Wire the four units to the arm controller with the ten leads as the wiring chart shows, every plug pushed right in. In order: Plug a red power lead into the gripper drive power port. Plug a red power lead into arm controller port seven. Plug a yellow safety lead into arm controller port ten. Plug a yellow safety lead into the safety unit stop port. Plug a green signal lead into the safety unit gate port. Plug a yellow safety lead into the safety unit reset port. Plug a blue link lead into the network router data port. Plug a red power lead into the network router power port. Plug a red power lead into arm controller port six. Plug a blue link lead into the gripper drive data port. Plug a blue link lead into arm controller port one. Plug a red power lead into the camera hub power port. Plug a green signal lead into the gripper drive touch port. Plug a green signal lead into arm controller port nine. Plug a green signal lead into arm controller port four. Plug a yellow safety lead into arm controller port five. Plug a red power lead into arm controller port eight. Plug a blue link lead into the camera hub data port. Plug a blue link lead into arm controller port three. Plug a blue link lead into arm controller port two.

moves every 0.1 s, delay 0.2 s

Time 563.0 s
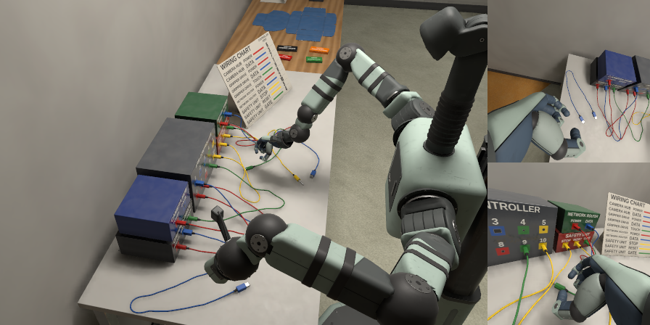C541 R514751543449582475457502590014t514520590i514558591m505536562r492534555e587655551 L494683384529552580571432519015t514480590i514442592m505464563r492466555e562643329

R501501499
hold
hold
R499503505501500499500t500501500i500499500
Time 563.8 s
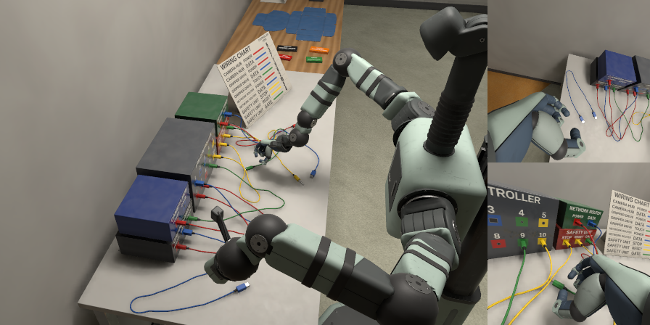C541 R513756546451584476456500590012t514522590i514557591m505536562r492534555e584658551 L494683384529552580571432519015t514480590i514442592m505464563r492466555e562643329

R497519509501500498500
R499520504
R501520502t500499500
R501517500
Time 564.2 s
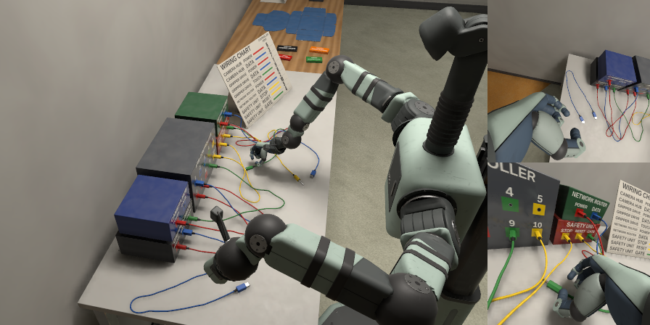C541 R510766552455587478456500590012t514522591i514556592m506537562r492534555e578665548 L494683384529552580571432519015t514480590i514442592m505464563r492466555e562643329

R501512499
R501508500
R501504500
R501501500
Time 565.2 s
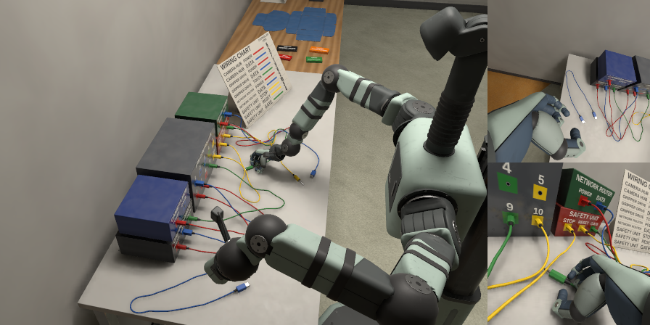C541 R510772552455586478457500590012t514522590i515557592m505537562r492534555e576670546 L494683384529552580571432519015t514480590i514442592m505464563r492466555e562643329

hold
Ri500495500
Ri500495500
Rt500501500i500495500
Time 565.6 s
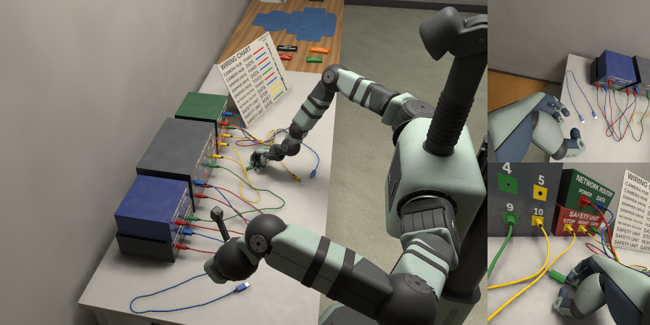C541 R510772552455586478456500590006t514526590i515553592m506537562r492534555e576670547 L494683384529552580571432519015t514480590i514442592m505464563r492466555e562643329

Rt500502500i501495500
Rt500502500i501495500
Rt500503500i501495499
Rt500501500i500498499
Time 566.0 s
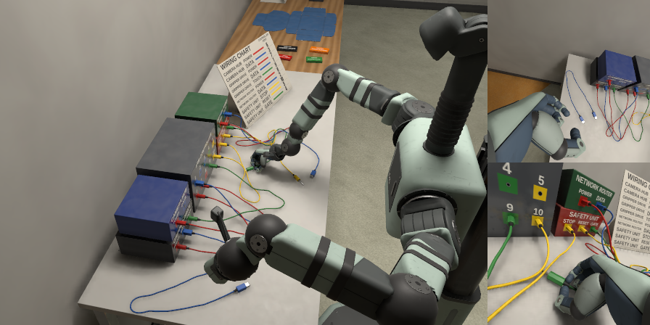C541 R510772552455586478457500590001t514528590i516546592m506537562r492534555e576670547 L494683384529552580571432519015t514480590i514442592m505464563r492466555e562643329

Rt500502498i500497498
Rt501506497i501494497m500500497r500500497
R501499500t501505498i501495498
R501497500m500500497
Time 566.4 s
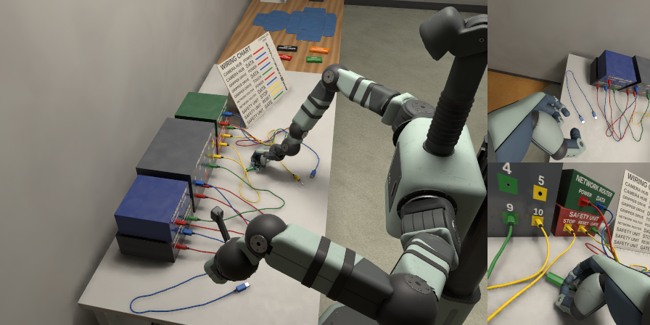C541 R510772552455586478456500590000t514529590i516545592m506537562r492534555e576670547 L494683384529552580571432519015t514480590i514442592m505464563r492466555e562643329

R502495501m500500497r500500498
R506495502r500500498
R510495504t501505498i501495497m500500497r500500498
R515496507
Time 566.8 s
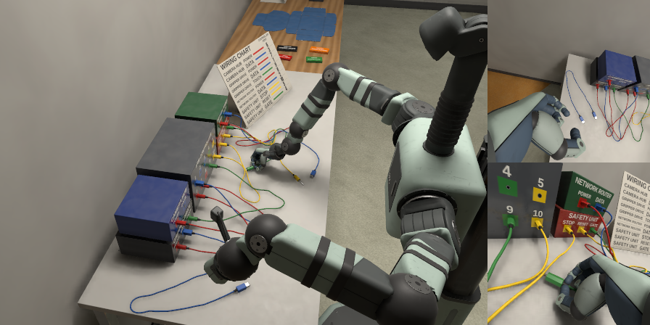C541 R511770553455586478456500590000t514529590i516544592m506537558r492534551e577668547 L494683384529552580571432519015t514480590i514442592m505464563r492466555e562643329

R517496508m500500498r500500498
R516495507m500500498
R512491506e512493507
R508485504r500501499e512490506
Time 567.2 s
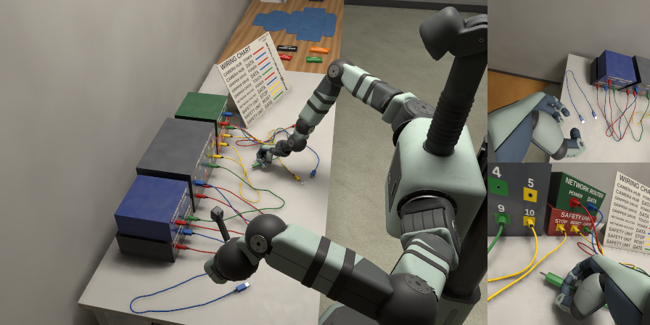C541 R517769555455586478457500590000t515529590i516544592m506537555r492534550e581666550 L494683384529552580571432519015t514480590i514442592m505464563r492466555e562643329

R503479501e510487504
R501476500e510484503
R501477500e509485502
R501482500m500500499r500501499
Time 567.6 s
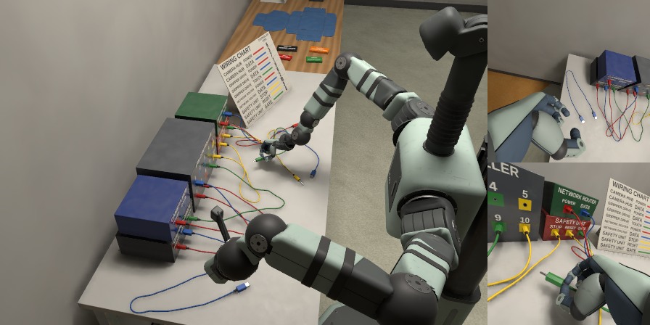C541 R519762557454586478457500590000t515529590i516544592m506537554r492535548e586662553 L494683384529552580571432519015t514480590i514442592m505464563r492466555e562643329

R501487500
R501493500
R501497500
hold
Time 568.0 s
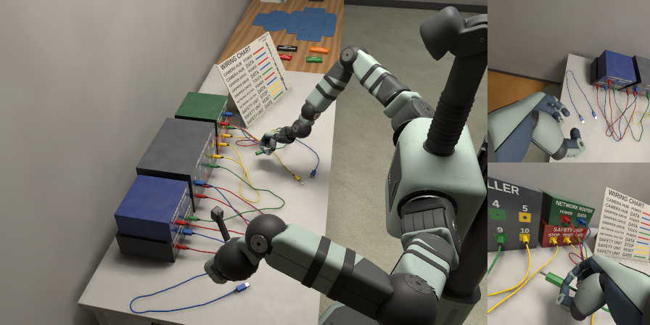C541 R519755557455586478456500590000t515529590i516544592m506537553r492536548e590656553 L494683384529552580571432519015t514480590i514442592m505464563r492466555e562643329

hold
R499498495500498500500
R497496490499495500500
R494493482497491501500
R491492476496487501500
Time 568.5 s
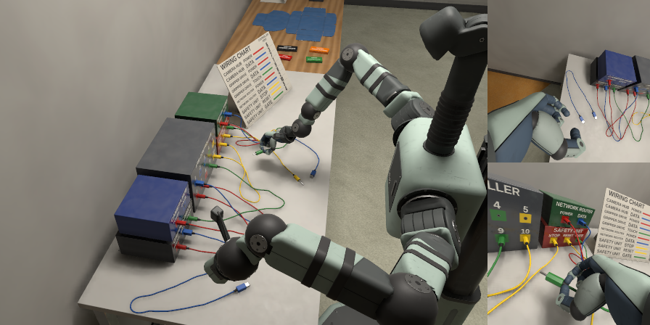C541 R519754556455586477455500590000t515529590i516544592m506537553r492536548e590655553 L494683384529552580571432519015t514480590i514442592m505464563r492466555e562643329

R490491472495485501500
R489490471495485501500
R489490471496487501500
R488491472496489501500
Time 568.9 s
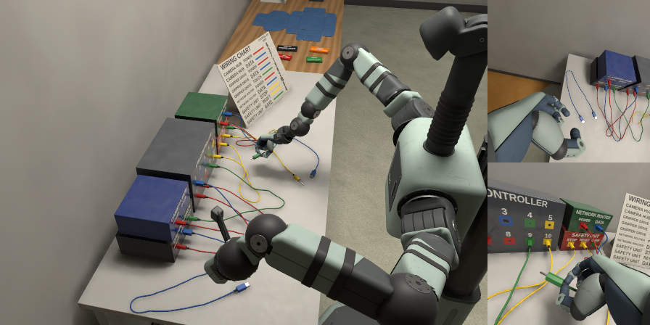C541 R514751544460584463438505578000t515529590i516544592m506537553r492536548e590653552 L494683384529552580571432519015t514480590i514442592m505464563r492466555e562643329

R488493474496493500500
R487493476497496500500
R486494476497497500500
R486494476498498499500
